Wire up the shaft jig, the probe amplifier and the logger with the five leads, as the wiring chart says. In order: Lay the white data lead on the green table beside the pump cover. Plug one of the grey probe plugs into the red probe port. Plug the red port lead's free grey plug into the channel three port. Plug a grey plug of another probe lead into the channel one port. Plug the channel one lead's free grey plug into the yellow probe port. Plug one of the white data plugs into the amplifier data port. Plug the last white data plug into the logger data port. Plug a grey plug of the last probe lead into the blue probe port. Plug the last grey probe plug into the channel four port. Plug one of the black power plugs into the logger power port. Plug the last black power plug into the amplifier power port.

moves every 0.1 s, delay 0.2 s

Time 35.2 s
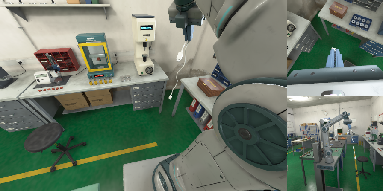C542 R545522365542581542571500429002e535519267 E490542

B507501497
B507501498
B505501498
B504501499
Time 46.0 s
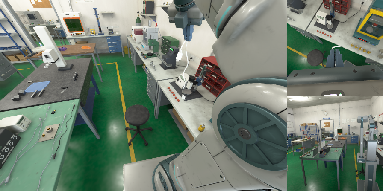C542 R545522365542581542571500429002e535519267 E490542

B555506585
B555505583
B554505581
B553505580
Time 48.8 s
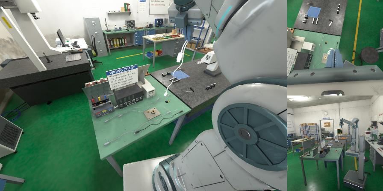C542 R545522365542581542571500429002e535519268 E490542

B504500509
hold
hold
hold
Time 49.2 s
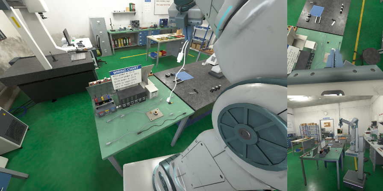C542 R545522365542581542571500429002e535519267 E490542

hold
B500500500
hold
hold
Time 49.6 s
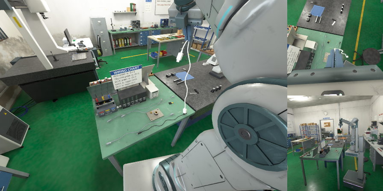C542 R546522365542581542571500429002e535519267 E490542

hold
hold
hold
hold
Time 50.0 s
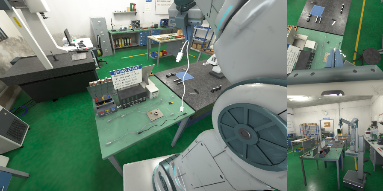C542 R546522365542581542571500429002e535519267 E490542

hold
hold
hold
hold
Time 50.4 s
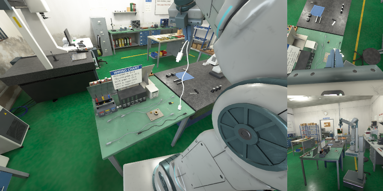C542 R546522365542581542571500429002e535519267 E490542

hold
hold
hold
hold
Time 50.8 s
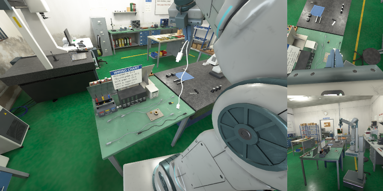C542 R546522365542581542571500429002e535519267 E490542

hold
hold
hold
hold
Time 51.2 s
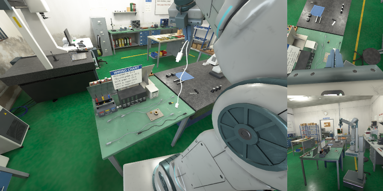C542 R546522365542581542571500429002e535519267 E490542

hold
hold
hold
hold
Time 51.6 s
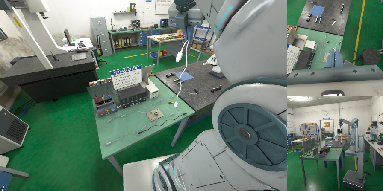C542 R546522365542581542571500429002e535519267 E490542

hold
hold
hold
hold
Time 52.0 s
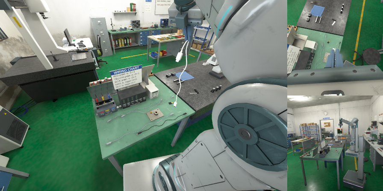C542 R546522365542581542571500429002e535519267 E490542

hold
hold
hold
hold
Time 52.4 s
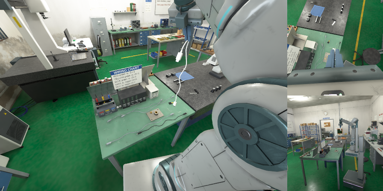C542 R546522365542581542571500429002e535519267 E490542

hold
hold
hold
hold
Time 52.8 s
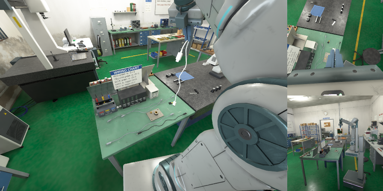C542 R546522365542581542571500429002e535519267 E490542

hold
hold
hold
hold
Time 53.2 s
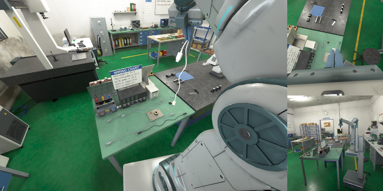C542 R546522365542581542571500429002e535519267 E490542

hold
hold
hold
hold
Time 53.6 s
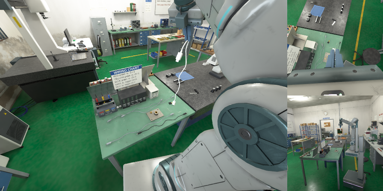C542 R546522365542581542571500429002e535519267 E490542

R501501501500501500500
R503502503
R506505506500501500500
R508507508
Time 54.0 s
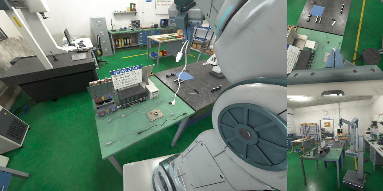C542 R546522365542581541570500429002e535519267 E490542

R512510512
R515513516
R519517520500502501500
R522520523499504501500
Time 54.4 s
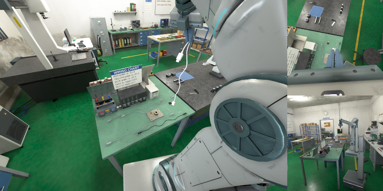C542 R549524368542581541570500428002e535519268 E490542

R526523526499505501500
R528526530499505501500
R532528532500505501500
R534530534500505500500
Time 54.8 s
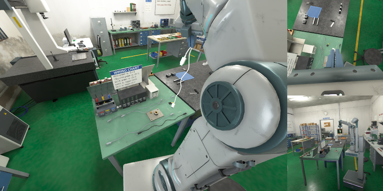C542 R556531376543582539567500426002e533519275 E490542

R534530535500505500500
R534531536499505501500
R534531536499505501500
R534532536499505501500
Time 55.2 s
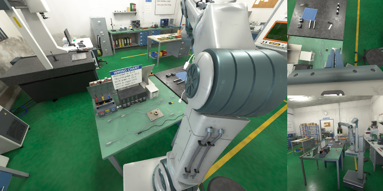C542 R570544391545583534561500421002e531520288 E490542

R532532534500504501500
R531534531500504501500
R527537527500505500500
R522539524500505500500
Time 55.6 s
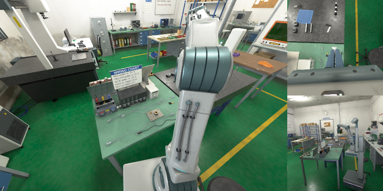C542 R584557405545584530555500417002e532525306 E490542

R513540519499504501500
R506541513499503502500
R498542507499501503500
R491542502499500503500
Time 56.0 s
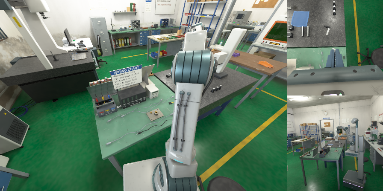C542 R593572415546585526550500413002e534531319 E490542

R482541495499500503500
R475541490499500502500
R468540486499500502500
R464538483498500502500
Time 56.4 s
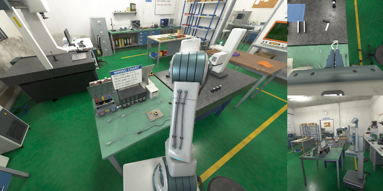C542 R590590416543587524548500413002e532532321 E490542

R460536480498500503500
R457534479498500503500
R456533478499500503500
R456533478499500502500
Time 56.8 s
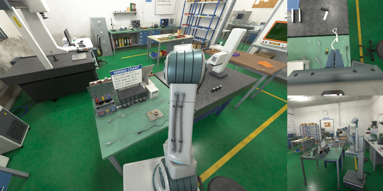C542 R576605410541588523549500413002e527530316 E490542

R456534478499500503500
R456534479498500503500
R456533479
R456534479498500502500
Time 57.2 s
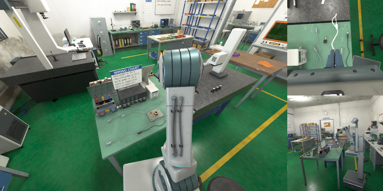C542 R558619401538590521549500413002e522528312 E490542

R456534478499500503500
R456534479499500503500
R456534479499500503500
R456534479498500502500
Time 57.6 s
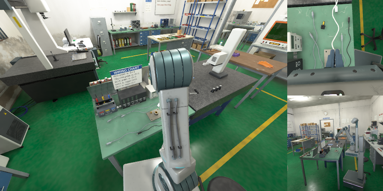C542 R541633393535592520548500413002e516528311 E490542

R458534479498500502500
R460534480499500502500
R464534482499500503500
R469533485499500503500
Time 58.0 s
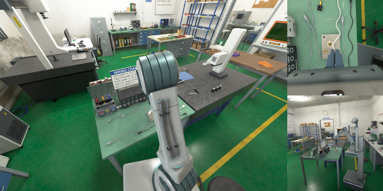C542 R523646384533593518548500412002e507531312 E490542

R475532488499500503500
R480532490
R487531493
R492529496500500499500
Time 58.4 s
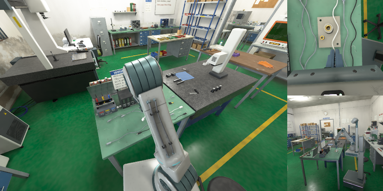C542 R510660378529594517548500412002e498535315 E490542

R498526499
R501523501501500499500
R504519502501500499500
R506517502
